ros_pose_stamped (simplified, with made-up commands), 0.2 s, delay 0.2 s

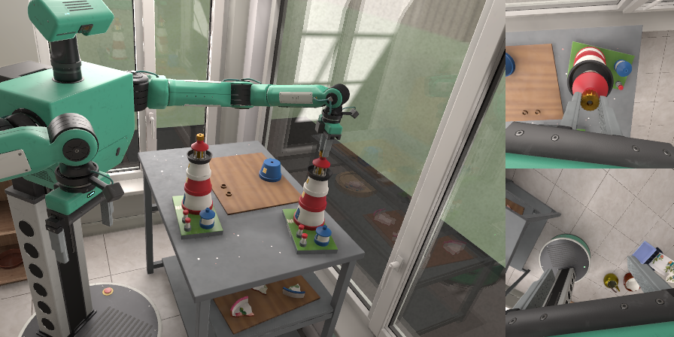R 413 -358 427, 0 0 -100, 0 -100 0, 110. L 721 468 334, 0 0 -100, 54 -84 0, 26. Base. Camera 874 -804 945, -27 83 -50, 93 36 11
right_pose: {position: {x: 0.4128, y: -0.3584, z: 0.4268}, orientation: {x: -1.000, y: 0.000, z: 0.001, w: 0.000}}
right_gripper: {position: 0.1100}
left_pose: {position: {x: 0.7206, y: 0.4682, z: 0.3340}, orientation: {x: -0.960, y: -0.280, z: 0.001, w: 0.000}}
left_gripper: {position: 0.0257}
base: {forward: 0.0000, left: 0.0000, turn_left: 0.000}

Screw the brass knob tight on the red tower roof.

right_pose: {position: {x: 0.4130, y: -0.3585, z: 0.4266}, orientation: {x: -1.000, y: 0.000, z: 0.001, w: 0.000}}
left_pose: {position: {x: 0.7210, y: 0.4687, z: 0.3340}, orientation: {x: -0.970, y: -0.243, z: 0.002, w: 0.000}}
left_gripper: {position: 0.0157}
base: {forward: -0.0001, left: 0.0000, turn_left: 0.000}
